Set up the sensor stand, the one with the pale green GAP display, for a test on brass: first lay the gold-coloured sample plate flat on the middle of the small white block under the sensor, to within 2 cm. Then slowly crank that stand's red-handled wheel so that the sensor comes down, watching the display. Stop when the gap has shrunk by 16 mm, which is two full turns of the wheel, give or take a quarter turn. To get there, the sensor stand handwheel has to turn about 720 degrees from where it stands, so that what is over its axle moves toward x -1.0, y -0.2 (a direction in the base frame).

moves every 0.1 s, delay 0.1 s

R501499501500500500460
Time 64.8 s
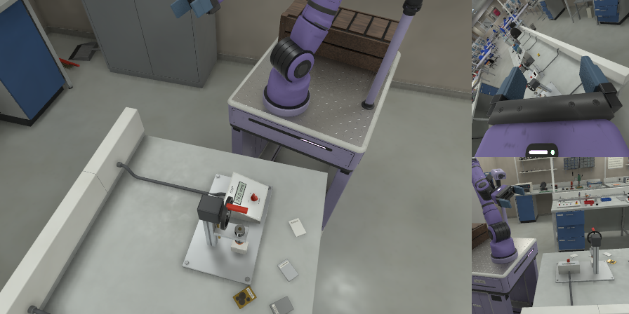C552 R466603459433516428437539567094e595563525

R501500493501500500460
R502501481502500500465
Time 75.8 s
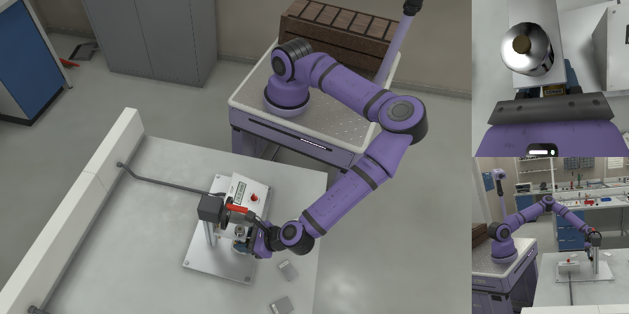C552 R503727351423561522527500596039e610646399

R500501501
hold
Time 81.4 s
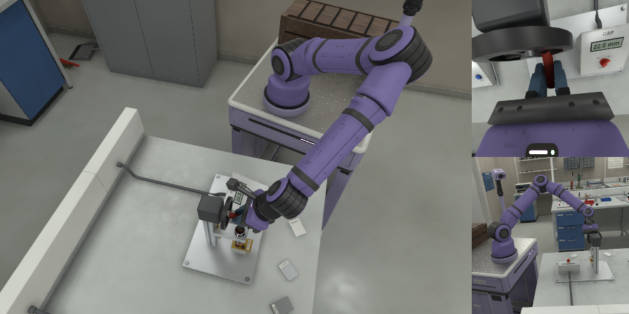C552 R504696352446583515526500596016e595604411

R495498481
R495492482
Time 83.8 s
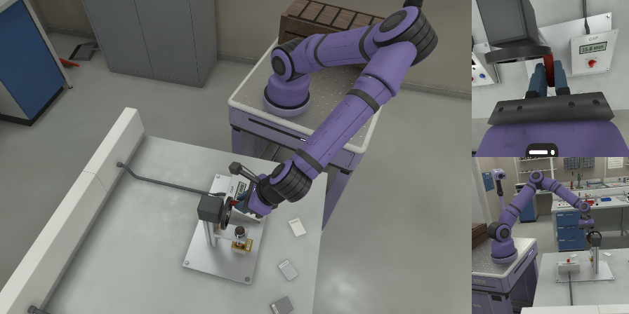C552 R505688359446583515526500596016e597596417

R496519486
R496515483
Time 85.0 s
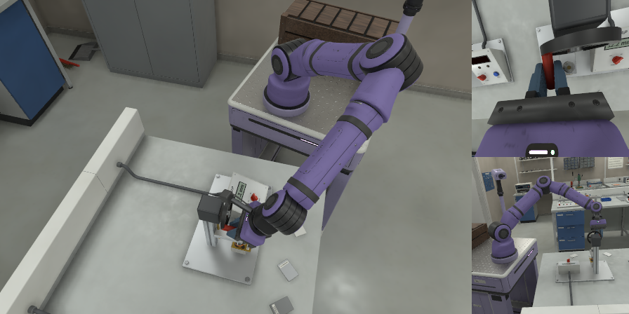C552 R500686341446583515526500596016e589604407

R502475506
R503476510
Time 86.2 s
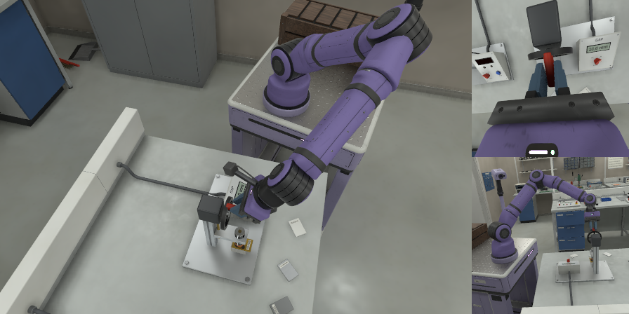C552 R503674350446583514526501596016e593594417

R500499501500500500500
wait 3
R500499501500500500540
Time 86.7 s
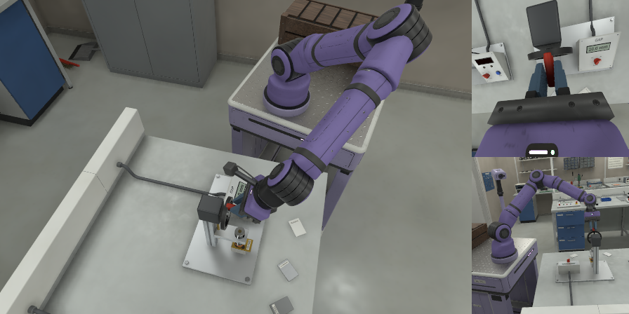C552 R503674350446583514526500596016e593594417

R500499501500500500540
R500499502500500500538
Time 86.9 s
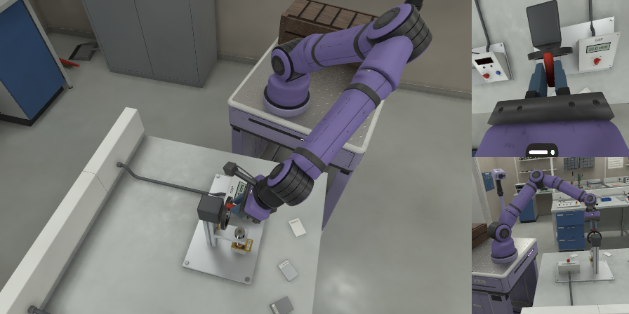C552 R503674350446583514526500596034e593594417

hold
R501499501
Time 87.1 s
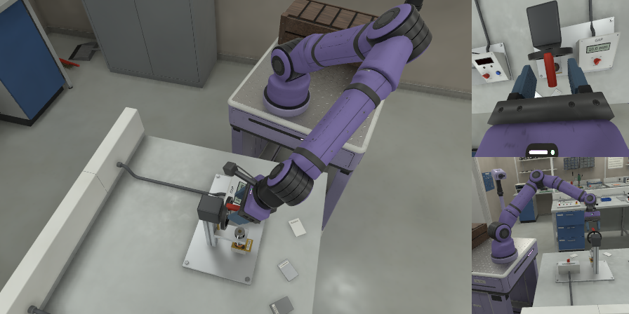C552 R503674350446583514526500596061e593594417

hold
R504497500
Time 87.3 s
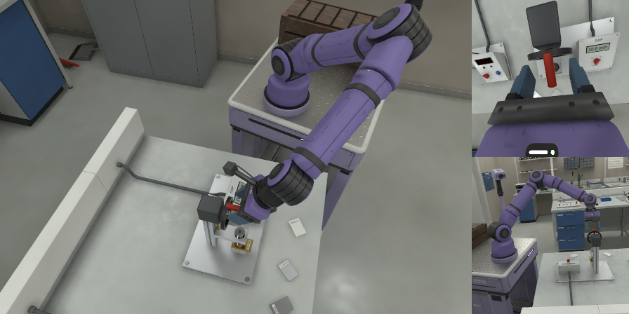C552 R503674350446583514526500596061e593594417

R512493498
R521490496
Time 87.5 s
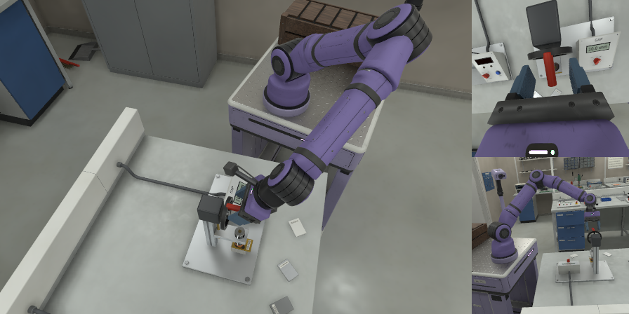C552 R504674350446583515526500596061e594594418

R528488494
R531488493
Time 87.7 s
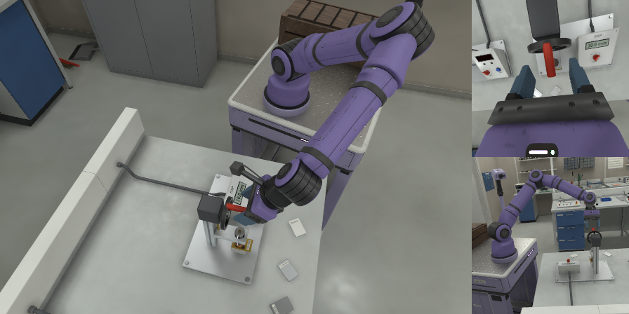C552 R508672349446583514526500596061e595594418

R527490494
R520492496
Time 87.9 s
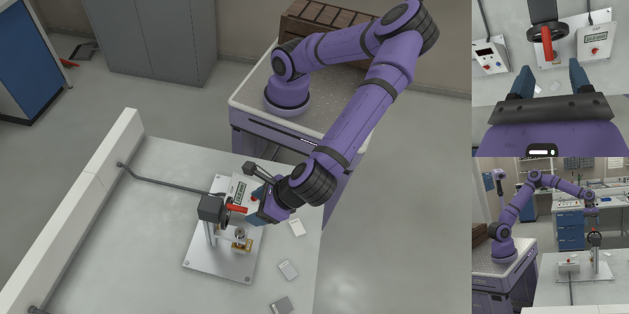C552 R516669347446583514526500597061e600594421

R513495498
R507497499
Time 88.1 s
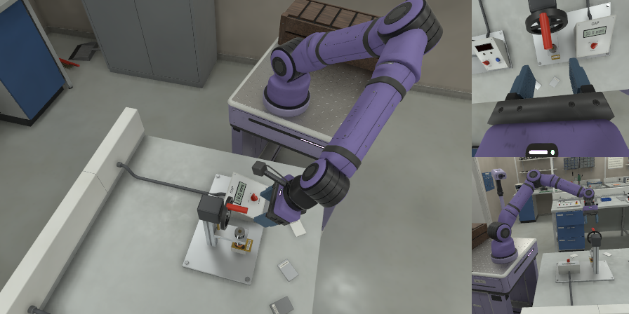C552 R520668346446583514526500596061e601594422

R502498500
hold
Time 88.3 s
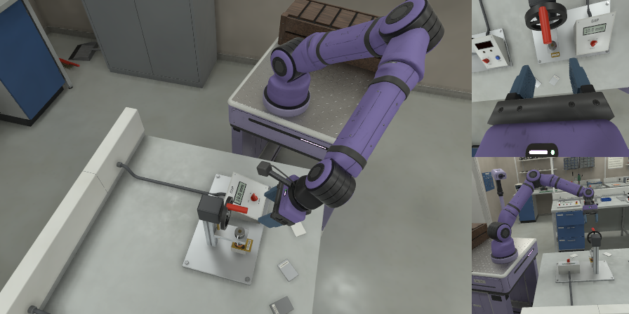C552 R521667345446583515526500596061e601594422

hold
hold
hold
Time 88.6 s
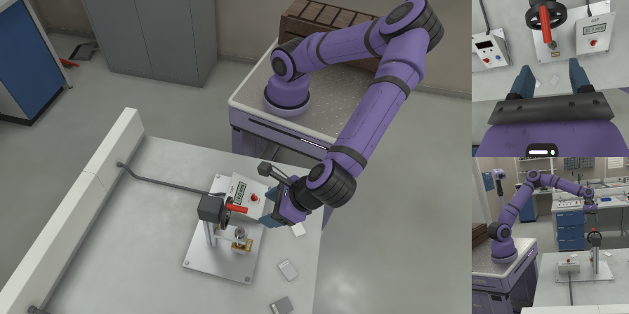C552 R521667345446583514526500597061e601594422

hold
R499499502
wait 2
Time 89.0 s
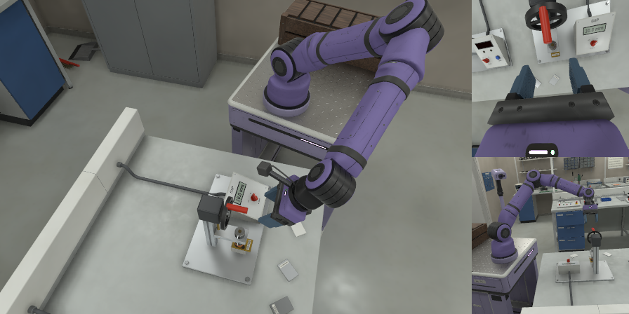C552 R521667345446583515526500596061e601594422

hold
hold
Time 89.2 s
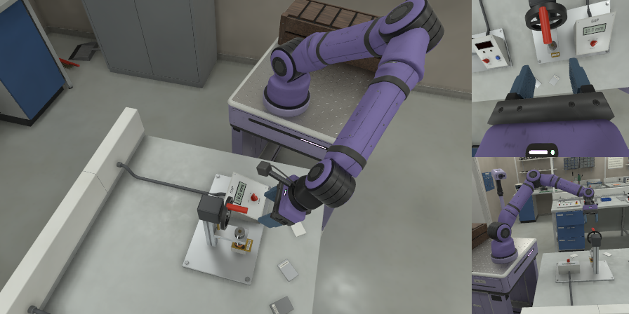C552 R521667345446583515526500596061e601594422

hold
hold
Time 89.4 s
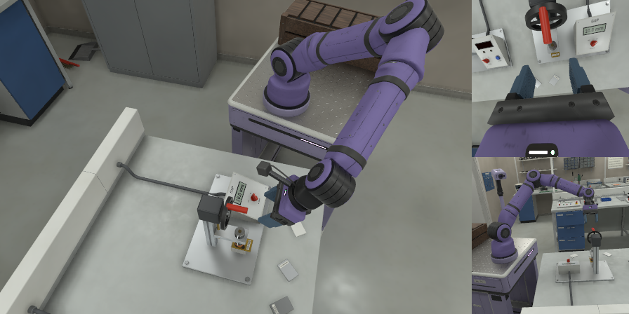C552 R521667345446583515526500596061e601594422

hold
hold
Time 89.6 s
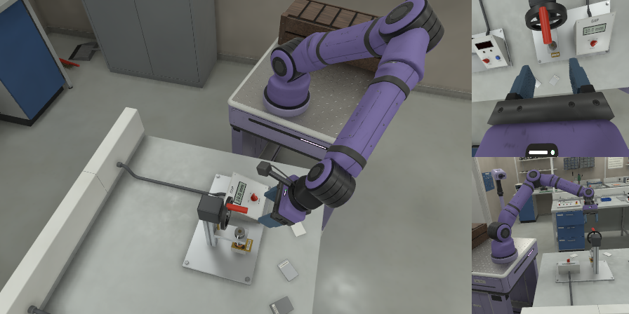C552 R521667345446583515526500596061e601594422

hold
hold
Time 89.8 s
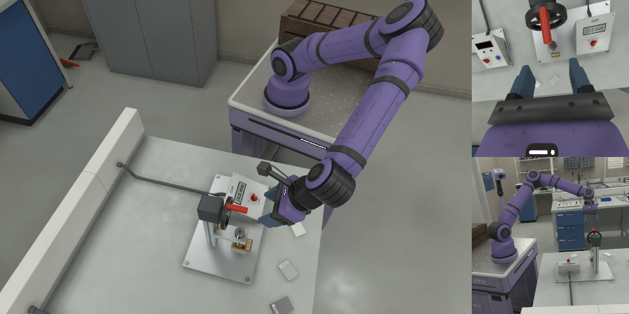C552 R521667345446583515526500596061e601594422

done
